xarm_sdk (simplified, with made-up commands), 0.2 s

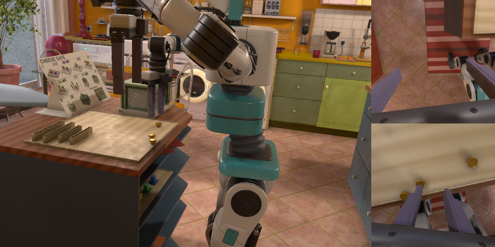R 342 -62 967, 0 -1 -100, -47 -88 1, 41. L 310 369 1170, 0 0 -100, 0 -100 0, 128. Base. Camera 38 1182 1356, 14 -94 -32, -98 -16 5
right.set_servo_cartesian([341.7, -62.1, 967.1, 179.7, -0.3, -28.2])
right.set_gripper_position(271)
left.set_servo_cartesian([310.2, 369.3, 1170.5, -179.9, 0.0, 0.1])
left.set_gripper_position(850)
base.move(0.0, 0.0, 0.0)

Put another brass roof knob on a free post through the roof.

right.set_servo_cartesian([338.1, -28.5, 957.1, 180.3, 0.0, -19.2])
left.set_servo_cartesian([310.3, 369.5, 1170.3, -180.0, 0.0, 0.1])
